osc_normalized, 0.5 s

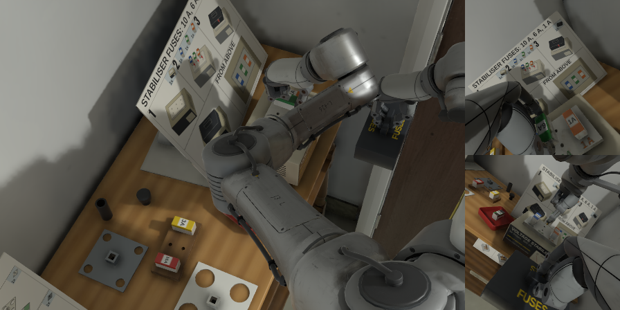R 404 -285 953, 0 0 -100, 93 36 0, 7, tips 17 40 134, 25 63 136, 6 63 135, -10 64 131. L 591 -167 976, 0 1 -100, -93 -36 0, 26, tips 14 -21 134, 18 -79 135, 7 -48 67, -11 -47 60. Camera 60 445 2019, 41 -35 -84, -70 -71 -5

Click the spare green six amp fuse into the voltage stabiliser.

[0.000, 0.002, 0.001, 0.000, 0.000, 0.000, 1.00, 0.000, 0.000, 0.000, 0.000, 0.000, 0.000, 0.000, 0.000, 0.000, 0.000, 0.000, 0.000, 0.001, -0.008, -0.033, -0.006, 0.002, 0.000, 0.79, 0.006, 0.000, 0.000, 0.000, 0.000, 0.000, 0.000, 0.000, 0.000, 0.000, 0.000, 0.000]
